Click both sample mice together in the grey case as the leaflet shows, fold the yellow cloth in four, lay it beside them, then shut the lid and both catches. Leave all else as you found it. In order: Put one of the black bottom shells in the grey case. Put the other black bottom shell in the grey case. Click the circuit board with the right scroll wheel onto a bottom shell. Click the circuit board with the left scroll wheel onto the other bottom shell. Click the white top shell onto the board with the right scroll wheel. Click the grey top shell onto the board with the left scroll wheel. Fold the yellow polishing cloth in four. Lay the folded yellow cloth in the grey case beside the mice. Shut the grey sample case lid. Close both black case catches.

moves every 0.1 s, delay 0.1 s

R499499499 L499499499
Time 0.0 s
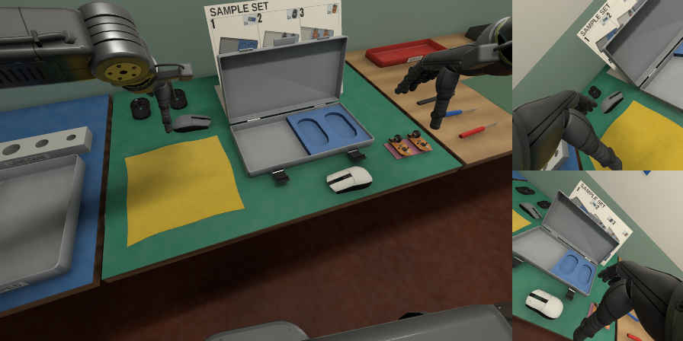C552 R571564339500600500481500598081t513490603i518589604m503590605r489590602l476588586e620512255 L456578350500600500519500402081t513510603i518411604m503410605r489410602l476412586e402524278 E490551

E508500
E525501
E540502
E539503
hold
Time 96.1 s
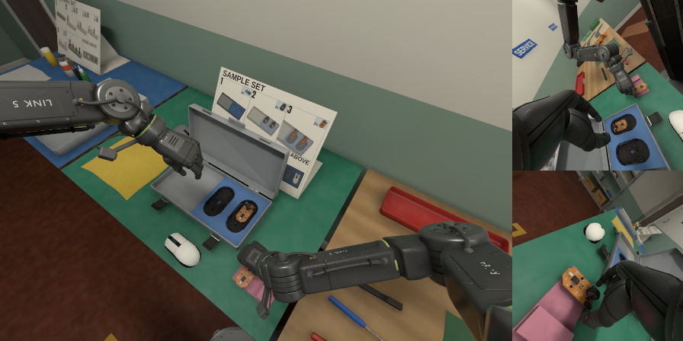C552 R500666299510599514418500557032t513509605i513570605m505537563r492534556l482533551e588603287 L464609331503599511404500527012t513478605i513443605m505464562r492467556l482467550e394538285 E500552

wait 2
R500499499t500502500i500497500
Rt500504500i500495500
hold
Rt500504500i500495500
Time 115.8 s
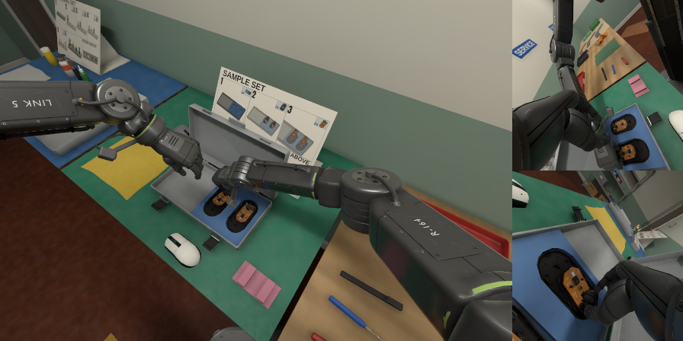C552 R476664357508598515412500548013t513519604i513552604m505538553r492536547l482535543e552590305 L464609331503599511404500527012t513478605i513443605m505464562r492467556l482467550e394538284 E500552

R500498499t500501500i500501500m500500502r500499501l500500501
R500497499t500498501i500507501m500499506r500498503l501499504
R500496499t500495501i500511501r500498507l501498506
R501495498i500511501m500499507r500499504
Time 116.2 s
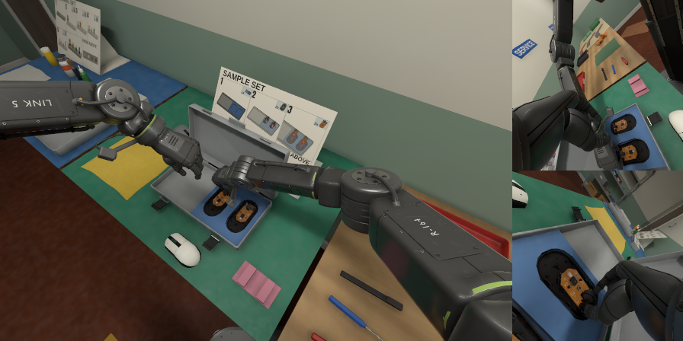C552 R476664358508598515412500548013t513520604i513553604m506537554r492535548l482535544e552590305 L464609331503599511404500527012t513478605i513443605m505464562r492467556l482467550e394538284 E500552

R502493498i499507500m500500505r500500503l500499503
R502489497r500500502
R502486496l500500502
R502488496r500500502
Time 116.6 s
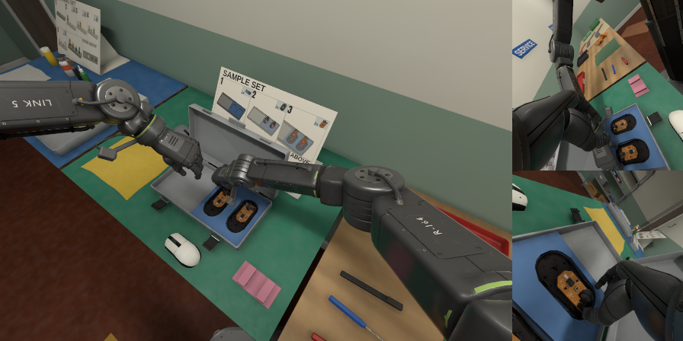C552 R476662357508598515412500548023t513515605i513564605m506536562r492534553l482533549e553589306 L464609331503599511404500527012t513478605i513443605m505464562r492467556l482467550e394538284 E500552

hold
hold
hold
hold
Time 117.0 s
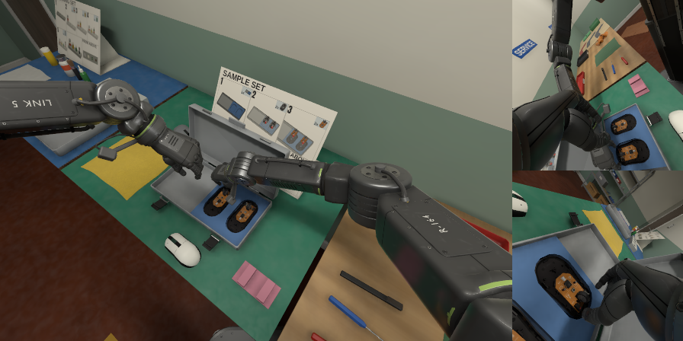C552 R476659357508598515412500548023t513514605i512565605m505537562r492534555l482533550e555588306 L464609331503599511404500527012t513478605i513443605m505464562r492467556l482467550e394538284 E500552

R499499495498504501500t500506500i500495501
R497500491497508502500t500512500i500490501
R495501489497508502500i501488500
R495501489t500505499i501495499l500500499
R496504491t500500499i500496500l500500499
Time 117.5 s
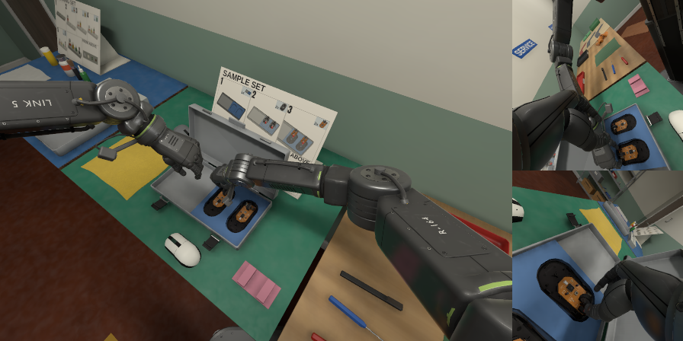C552 R475660355508599512416500554011t513523605i512557606m506537562r492534555l482533550e555590306 L464609331503599511404500527012t513478605i513443605m505464562r492467556l482467550e394538284 E500552

R498506494t500500499i500498500
R500509497t500505499i500493499m500500499r500500499
R501511499t500499501i500499500m499500500r500500501l500500501
R501512499t500499501i500499500
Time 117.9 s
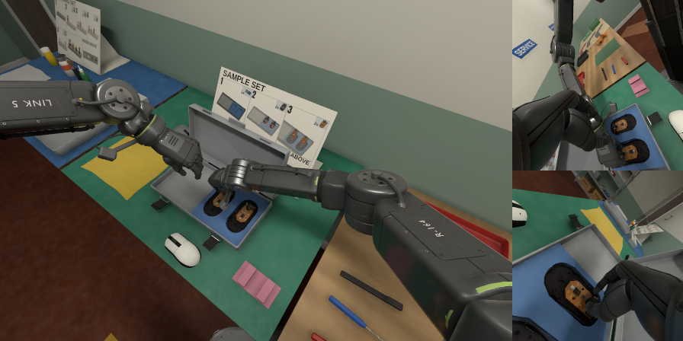C552 R474662353508599511416500555006t513525604i513552605m506537562r492534555l482533549e554591305 L464609331503599511404500527012t513478605i513443605m505464562r492467556l482467550e394538285 E500552

R501510499t500502500i500496499m500500499r500500499l500500499
R501508499t500501500i500500499m500500501r500499500l501500500
R501506499i500502500
R502506499m500500501r500500501l500500501
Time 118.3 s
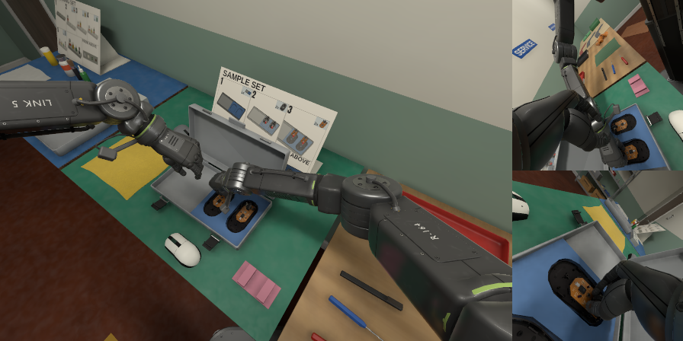C552 R474665353508599511416500555004t513526604i513549605m505537561r492534555l482533549e552593304 L464609331503599511404500527012t513478605i513443605m505464562r492467556l482467550e394538285 E500552

R502507500
R502507500t500505499i500498500m500500499r500501499l500500499
Rt501508498i501495499m500500497r500500497l501500498
hold
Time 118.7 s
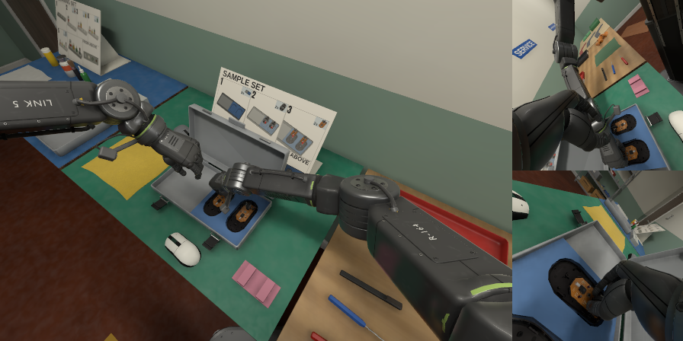C552 R474666354507599512416500555004t512526604i513549604m505537562r492534555l482533550e551593304 L464609331503599511404500527012t513478605i513443605m505464562r492467556l482467550e394538285 E500552

Rt501509498i501494498m500500497l501500498
Rt501508498m500500497r500500498l500500498
Rt501506499i500498499r500500498l500500498
R502502500i500499500m500500497r500500498l500500498e498496500 L500495500e501495501
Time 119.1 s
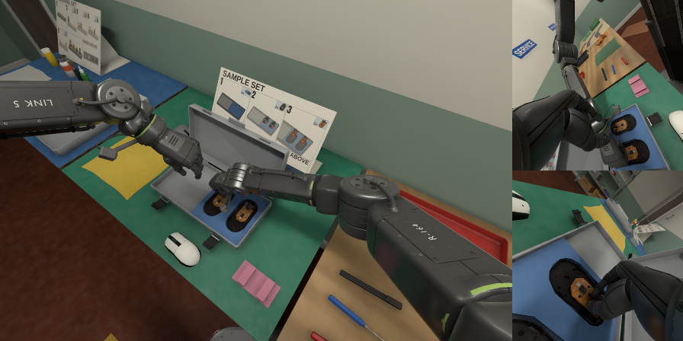C552 R474666354508599511416500555002t512527604i514547604m505537559r492534553l483533548e551593304 L464609332503599511404500527012t513478605i513443605m505464562r492467556l482467550e394538286 E500552

R502495500t501505499r500500498e499488500 L500488500e501488501
R502484501i500499500m500500498r500501498l500501499e500481500 L501479500e501480500
R501472500t501501500i500502500r499501499e502475501 L501471499e500475500
R502468498i500501501m500500501r499501500e502473501 L502468497e500474500
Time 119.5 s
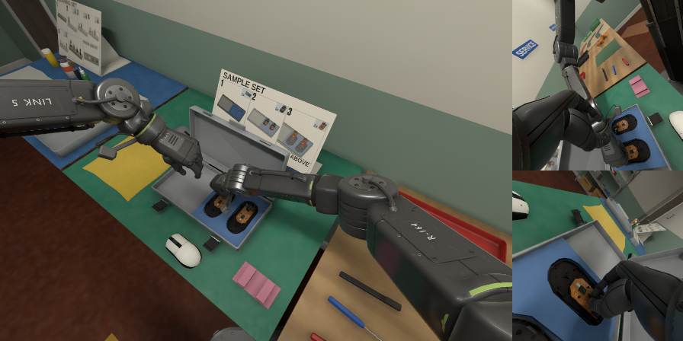C552 R474667353508599511416501555000t512531603i514546604m505537556r492534550l482533546e551593303 L464608331503599511404500527012t513478605i513443605m505464562r492467556l482467550e395538284 E500552

R502469497t501499501i500501501m500500502r500500501l500500501e501473501 L502469497e501474501
R501473498t500498501i499502501r500500502e499475500 L501474498e501476502
R500475499t500495501i499504500m500500504r500500504l500500503e498475500 L500476499e501476502
R501500499m500501503e495497498 L501500500e502497503
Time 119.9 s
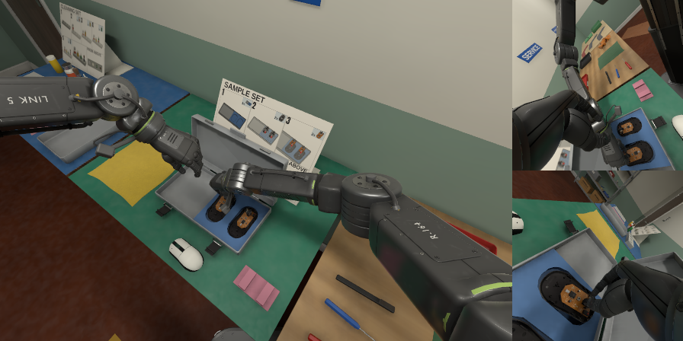C552 R474665353508599512416500555000t513530604i514548605m505537557r492534551l482534546e552592304 L464607331503599511404500527012t513478605i513443605m505464562r492467556l482467550e394537284 E500552

Rm500501503e499509500 L501508499e501510501
Rt500499500m500500502r500500502l500500501
R501500500
hold
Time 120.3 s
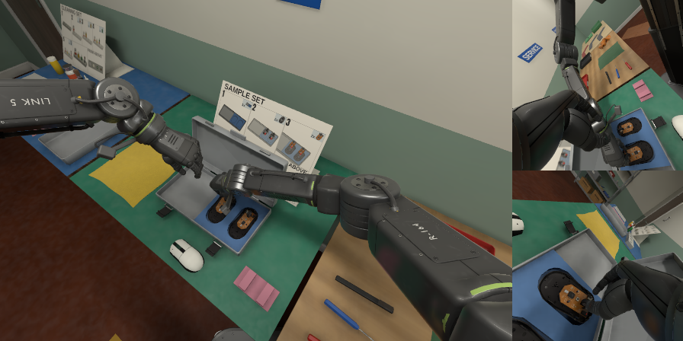C552 R475666353508599511416500555006t513526604i513552605m505538561r492534554l482534549e552593304 L464607331503599511404500527012t513478605i513443605m505464562r492467556l482467550e394537284 E500552

Rm500499501l500500501
L503499498500500499500
L507496499501499495500
Rl501499500 L513491501501497489500e496506497
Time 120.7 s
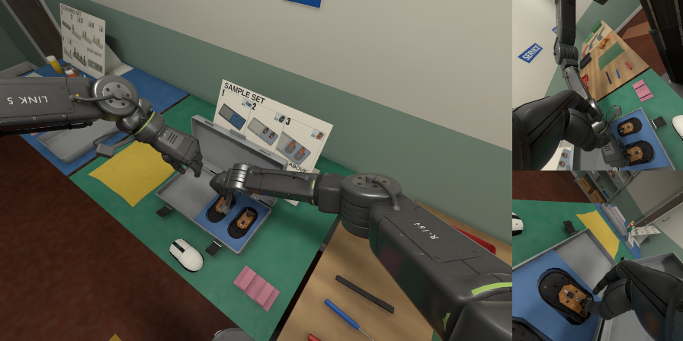C552 R474666353508599511416500555005t513526604i513552605m505536562r492534555l482534549e552593304 L464607331503599511404500527012t513478605i513443605m505464562r492467556l482467550e394537284 E500552

R501499499 L520484502503494481500e493508494
L524476505504490474500e489512490
Rl500500501 L524468511505484468500e485515485
L518461519507478465500e483520482
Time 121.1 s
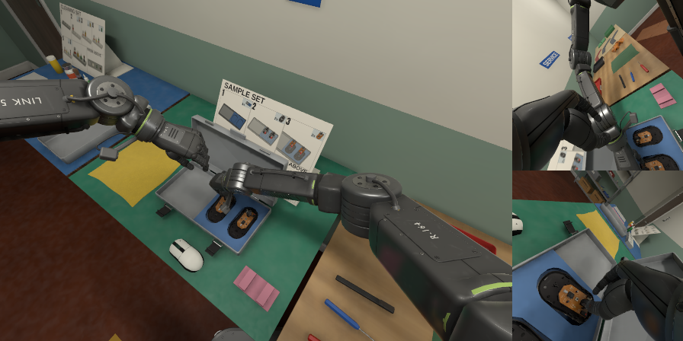C552 R474666353508599511416500555005t513526604i513552605m505536563r492534555l482533550e552592304 L470602332521597515404518521012t513478605i513443605m505464562r492467556l482467550e392539282 E500552

L507457528507470465500e480521476
L491458536507463468500e479522472
L471465539503457473500e479521468
L453477538499453480500e480520465
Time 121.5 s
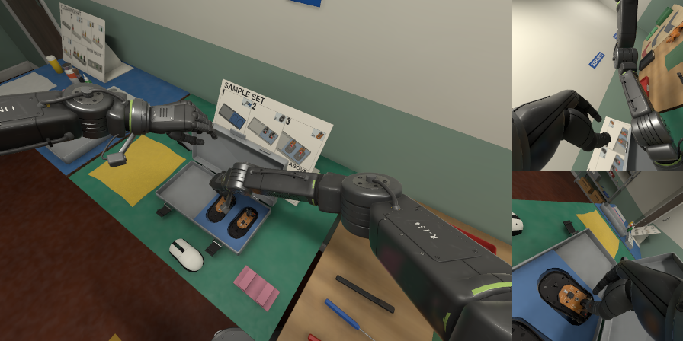C552 R474665353508599511416500555005t513526604i513552605m505536563r492534555l482533550e552592304 L474587342549580535416554495012t513478605i513443605m505464562r492467556l482467550e386545274 E500552

L437493530492452488500
Re498498499 L428511516485454497500e482518459
L424524500479460504500e484513457
L427532481474468510500e488509456
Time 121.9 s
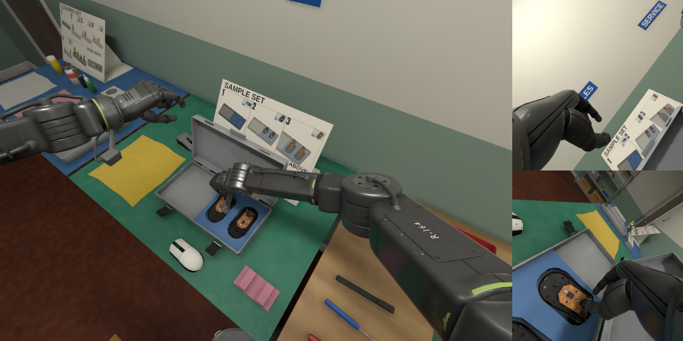C552 R474665353508599511416500555005t513526604i513552605m505536563r492534555l482533550e552592304 L455583354538574555442566451012t513478605i513443605m505464562r492467556l482467550e379551261 E500552

L434535465471477514500e490504457
L444532452469487515500
L455526444470496515500
L467518442473503513500
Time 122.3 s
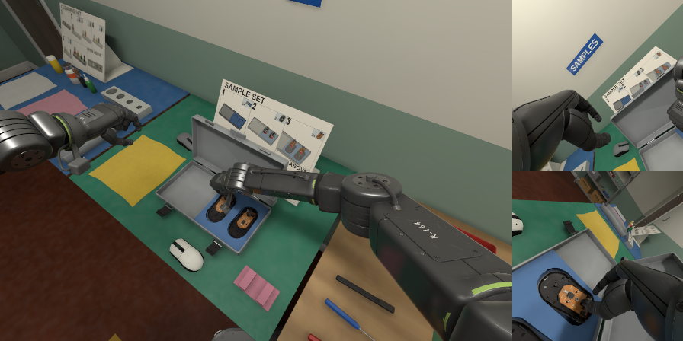C552 R475665353508599511416500555005t513526604i513552605m505536563r492534555l482533550e553592304 L430595344512592536457538418012t513478605i513443605m505464562r492467556l482467550e376553246 E500552

L477511445476507510500
Re498499500 L485506453481509507500e499495478
L491502465486509504500
L496500477491506502500
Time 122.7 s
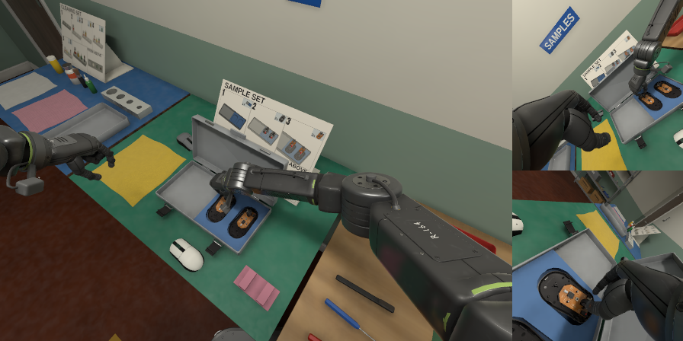C552 R475665353508599511416500555005t513526604i513552605m505536563r492534555l482533550e553592304 L420600324502600508450508414012t513478605i513443605m505464562r492467556l482467550e375553235 E500552

L499499489495503501500
L500499495
hold
hold
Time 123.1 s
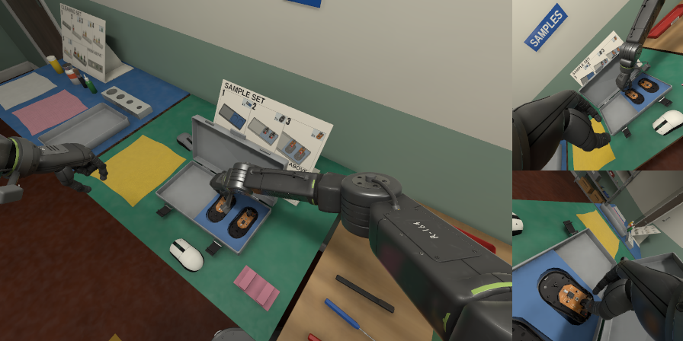C552 R475666353508599511416500555005t513526604i513552605m505536563r492534555l482533550e552592304 L419601319500600500445500416012t513478605i513443605m505464562r492467556l482467550e375552232 E500552

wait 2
L502499499
L503499499
hold
L502499498
hold
